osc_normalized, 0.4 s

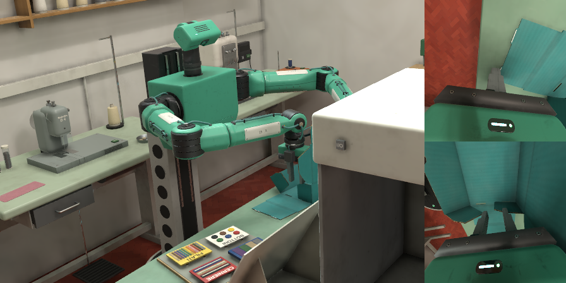R 607 -104 878, 3 0 -100, 100 0 3, 33. L 607 292 812, 0 0 -100, 1 -100 0, 0. Base. Camera 1626 -1589 1650, -65 69 -32, 74 66 -8

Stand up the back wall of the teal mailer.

[-0.001, 0.003, 0.001, 0.000, 0.000, 0.000, 0.38, -0.001, -0.030, -0.001, 0.000, 0.000, 0.000, 1.00, 0.000, 0.001, 0.001]
